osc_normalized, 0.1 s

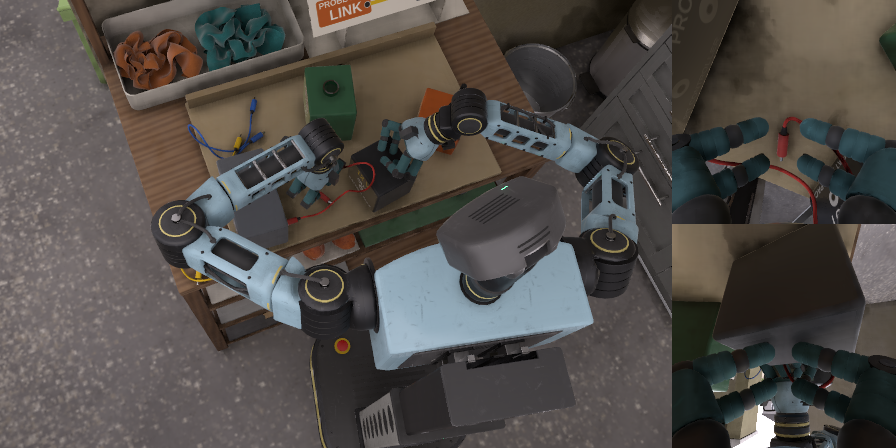R 400 52 1001, 0 64 -77, -100 0 0, 12, tips 18 -14 109, 19 14 109, -19 14 109, -19 -14 109. L 388 192 921, 0 0 -100, 68 -73 0, 23, tips 19 20 109, 19 -20 110, -19 -20 109, -19 19 109. Base. Camera -154 327 2285, 31 -11 -94, -16 -99 7

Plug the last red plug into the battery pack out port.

[0.000, 0.000, 0.000, 0.000, 0.000, 0.000, 0.78, 0.000, 0.000, 0.000, 0.000, 0.000, 0.000, 0.000, 0.000, 0.000, 0.000, 0.000, 0.000, 0.003, -0.006, -0.044, -0.006, 0.013, -0.043, 0.59, 0.000, 0.000, 0.000, 0.000, 0.000, 0.000, 0.000, 0.000, 0.000, 0.000, 0.000, 0.000, 0.000, 0.000, 0.000]
